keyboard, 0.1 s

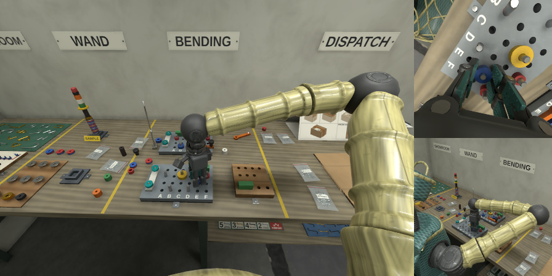R -35 486 389, 0 100 1, -36 -1 93, 28. Base. Head -9 37. Camera 1324, 0 60 80, 100 0 0

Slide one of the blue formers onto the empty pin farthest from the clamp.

> f2 x28
